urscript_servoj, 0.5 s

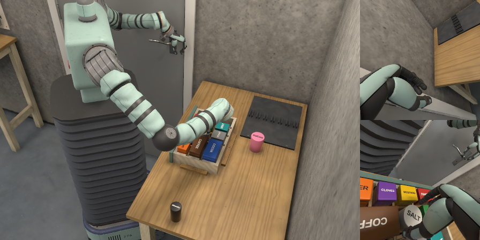R joints 32 47 -40 87 116 -87 -48, 408 -209 101, -2 -1 -100, -16 99 -1, 38, tips 12 5 105, 12 73 106, 6 37 54. L joints 20 52 -26 130 63 -105 84, 409 238 219, 0 0 -100, -100 0 0, 13, tips 13 -26 105, 18 -52 106, 3 -52 105. Torso joints 377. Base. Camera 24 -1218 1136, 19 71 -68, 97 -25 1
servoj([0.5542, 0.8274, -0.6972, 1.5238, 2.0325, -1.5148, -0.8370]) # right
rq_move(136) # right
set_thumb([0.012, 0.005, 0.105]) # right
set_index([0.012, 0.073, 0.106]) # right
set_middle([0.006, 0.037, 0.054]) # right
servoj([0.3571, 0.8989, -0.4472, 2.2679, 1.1081, -1.8410, 1.4670]) # left
rq_move(213) # left
set_thumb([0.013, -0.026, 0.105]) # left
set_index([0.018, -0.052, 0.106]) # left
set_middle([0.003, -0.052, 0.105]) # left
set_torso([0.377])
set_base([0.000, 0.000, 0.0000])

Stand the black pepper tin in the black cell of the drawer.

servoj([0.2867, 1.0819, -0.5247, 1.7141, 2.1235, -1.4625, -0.9187]) # right
rq_move(134) # right
set_index([0.013, 0.074, 0.106]) # right
set_middle([0.006, 0.037, 0.062]) # right
servoj([0.3594, 0.9001, -0.4457, 2.2682, 1.1124, -1.8436, 1.4682]) # left
rq_move(212) # left
set_index([0.018, -0.051, 0.106]) # left
set_torso([0.376])
set_base([0.000, 0.000, 0.0001])
